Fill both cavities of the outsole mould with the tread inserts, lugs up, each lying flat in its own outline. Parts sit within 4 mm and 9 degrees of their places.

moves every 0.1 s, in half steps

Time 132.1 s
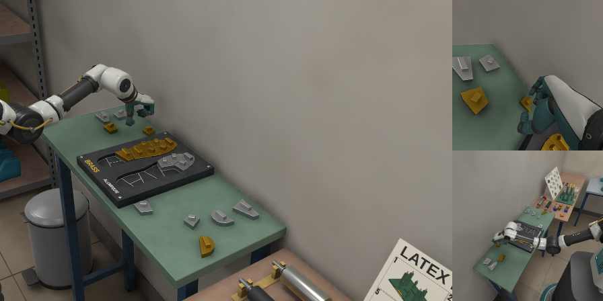C530 R437696626503600506548493587026t516519607i516575608m506543574r490540566l479539560e370660545

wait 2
B500500501
B502497510
B506493527
B510489546
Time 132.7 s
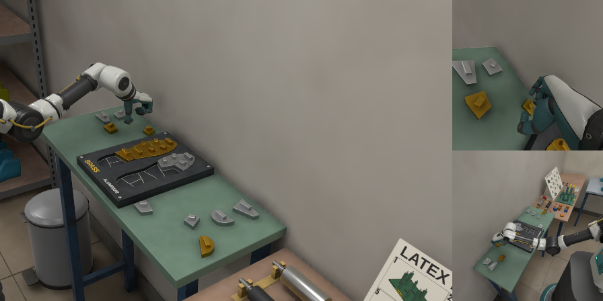C530 R433695630503600506545493589026t516519607i516575608m506543574r490540566l479539560e370660547

R503500501 B512486558
B513485563
B513485560
B510488549
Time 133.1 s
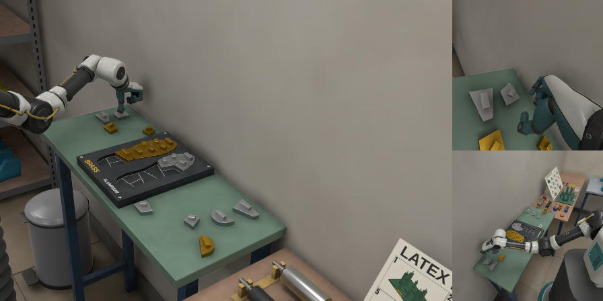C530 R423696650502600506531493595026t516519607i516575608m506543574r490540566l479539560e372660560

B506492532
hold
hold
hold
